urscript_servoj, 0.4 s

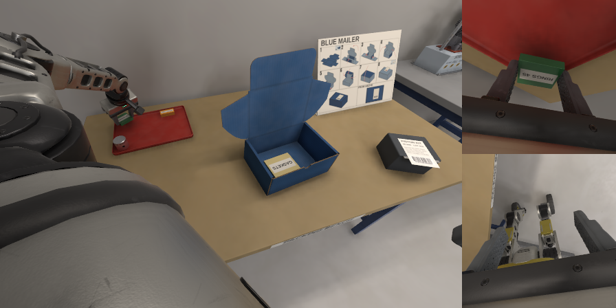R joints 101 44 -77 125 109 -102 84, 321 -139 312, -1 0 -100, -1 -100 0, 91. L joints 77 87 -119 54 87 -45 -107, 250 783 49, -3 44 -90, -100 -7 0, 54. Torso joints 471. Base. Head 43 49. Camera 97 53 522, 48 45 -75, 68 -73 0
servoj([1.7698, 0.7701, -1.3456, 2.1772, 1.9082, -1.7831, 1.4684]) # right
rq_move(45) # right
servoj([1.3394, 1.5113, -2.0724, 0.9428, 1.5175, -0.7794, -1.8676]) # left
rq_move(131) # left
set_torso([0.471])
set_base([0.000, 0.000, 0.0000])
set_head([0.7461, 0.8510])

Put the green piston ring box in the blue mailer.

servoj([1.4459, 1.7002, -1.9083, 1.4004, 1.1671, -1.1014, -1.4850]) # left
rq_move(142) # left
set_head([0.7447, 0.8510])
